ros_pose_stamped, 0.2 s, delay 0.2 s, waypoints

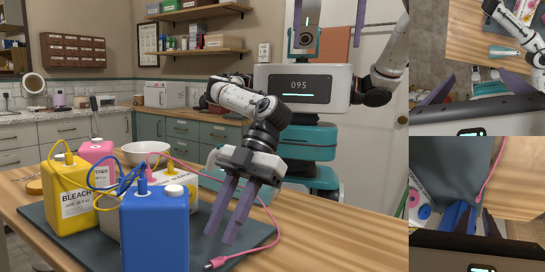R 737 -80 936, 56 -24 -79, 40 92 0, 32. L 366 72 1297, 0 0 -100, 0 -100 0, 128. Base. Camera 1211 70 1224, -91 -35 -21, -36 93 1
right_pose: {position: {x: 0.7371, y: -0.0801, z: 0.9362}, orientation: {x: 0.193, y: 0.927, z: -0.066, w: 0.315}}
right_gripper: {position: 0.0316}
left_pose: {position: {x: 0.3658, y: 0.0722, z: 1.2973}, orientation: {x: 1.000, y: 0.001, z: 0.000, w: 0.001}}
left_gripper: {position: 0.1280}
base: {forward: 0.0000, left: 0.0000, turn_left: 0.000}

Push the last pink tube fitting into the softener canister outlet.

right_pose: {position: {x: 0.7362, y: -0.0806, z: 0.9196}, orientation: {x: 0.192, y: 0.927, z: -0.066, w: 0.316}}
left_pose: {position: {x: 0.3657, y: 0.0722, z: 1.2969}, orientation: {x: 1.000, y: 0.001, z: 0.000, w: 0.001}}
base: {forward: -0.0006, left: 0.0000, turn_left: -0.001}
